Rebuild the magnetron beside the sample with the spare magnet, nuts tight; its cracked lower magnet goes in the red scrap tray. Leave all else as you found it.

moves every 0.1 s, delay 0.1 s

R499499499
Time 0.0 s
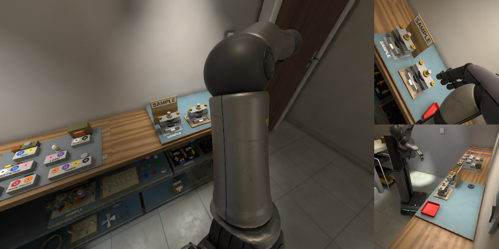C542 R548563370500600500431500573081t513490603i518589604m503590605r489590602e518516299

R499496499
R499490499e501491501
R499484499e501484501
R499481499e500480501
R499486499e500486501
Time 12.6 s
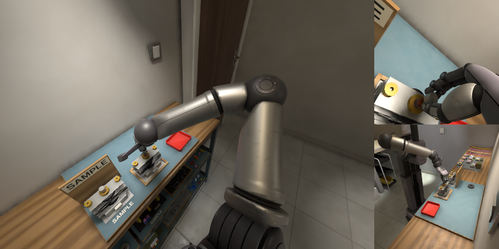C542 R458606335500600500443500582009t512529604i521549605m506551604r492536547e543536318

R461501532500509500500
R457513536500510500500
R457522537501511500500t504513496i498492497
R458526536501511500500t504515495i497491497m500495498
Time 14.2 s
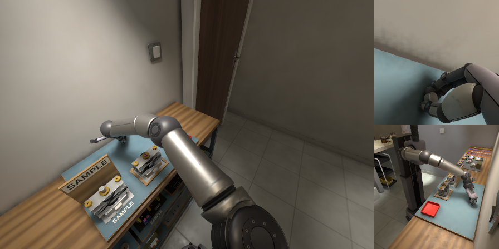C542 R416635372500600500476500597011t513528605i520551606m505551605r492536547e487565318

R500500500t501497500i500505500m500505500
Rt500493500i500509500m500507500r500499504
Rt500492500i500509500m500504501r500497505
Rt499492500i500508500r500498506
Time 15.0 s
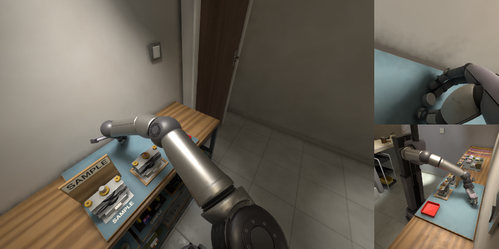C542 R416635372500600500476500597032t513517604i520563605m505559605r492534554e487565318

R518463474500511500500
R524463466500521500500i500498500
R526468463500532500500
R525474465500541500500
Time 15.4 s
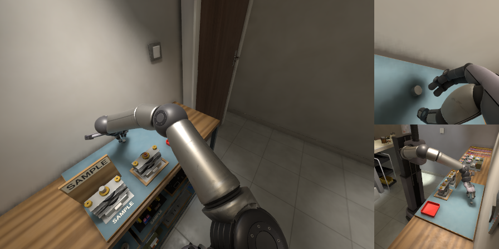C542 R421624366500600500487500599030t512518604i520560606m506560605r492534555e492553318

R522479468500548500500
R520482471500552500500
R518484473499554500500
R517486475499556499500
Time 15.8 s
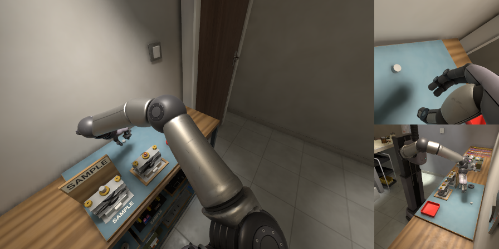C542 R429616355499600501539500592029t512518604i520560605m506560605r492534555e489546314

R516487476499557499500
R514489478500558499500
R513490479500558500500
R513491480500559500500
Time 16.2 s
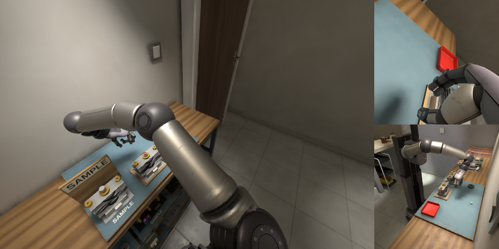C542 R435611347499600500588500547029t512518604i520560605m506560605r492534555e483549310

R513491481499559500500
R512491482499559499500e497509500
R512492484499559499500e504500502
R511492484500559500500e515491510
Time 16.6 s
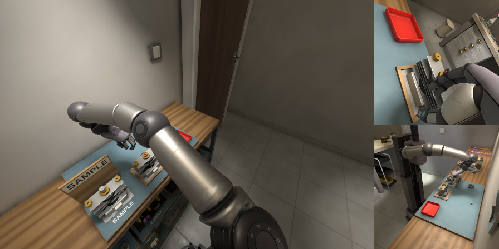C542 R440608340500600500595500469029t512518604i520560605m506560605r492534555e480554310

R511493484500560500500e532491523
R511494485500561500500e546493531
R511494486499561500500e558497535
R510494485499561500500e567502534
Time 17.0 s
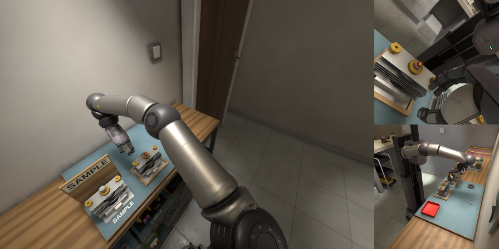C542 R443606335500600501551501414029t512518604i520560605m506560605r492534555e494552319

R510495485499560500500e573506530
R509496485500561500500e574504522
R509497486500561501500e572499513
R508498486500561501500
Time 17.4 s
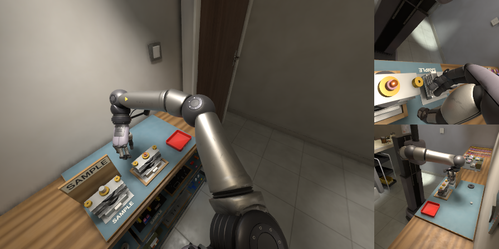C542 R447605331501600500481501402029t512518604i520560605m506560605r492534555e519552327

R508499486500561501500
R508500486500561500500
R507501487499559501500
R505503489499551501500
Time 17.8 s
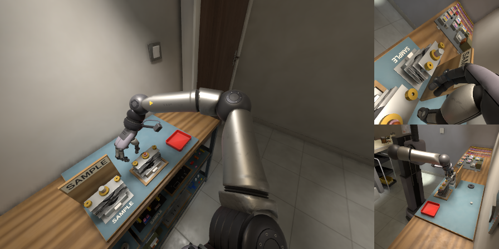C542 R449605327501600501426501433029t512518604i520560605m506560605r492534555e535549326

R504504491499540501500e519475484
R502503494499524501500e508480488
hold
hold
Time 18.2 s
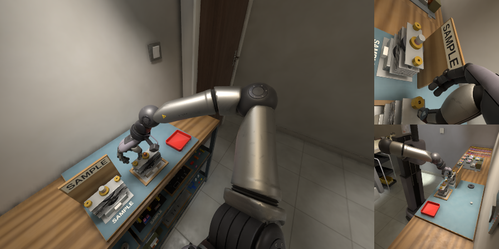C542 R451607324500600500402500480029t512518604i520560605m506560605r492534555e543541321

hold
hold
R500507499500500499500
R500514500t501505499i500498499m500498499
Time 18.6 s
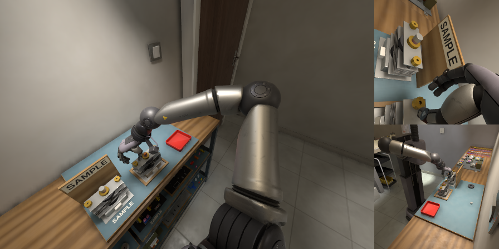C542 R451607324499600500402499481029t512518604i520560605m506560605r492534555e543541321

R500518500t501500500i501500500m499500500
R500516500501500499500t500505500i500498500m500498500r500500499
R500511499t500501501m500498501r500500501
Rt500509500i500490500m500490500
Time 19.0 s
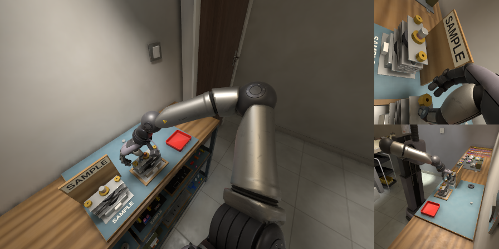C542 R451613324501600500402501481025t513521604i520559605m505559605r492534555e541541322

R499501499t500504499i500498500m500498499r500500501
Rt500502500i500498500m500497500
Ri500497500
Rt500506498i499495499m500496499r500500499
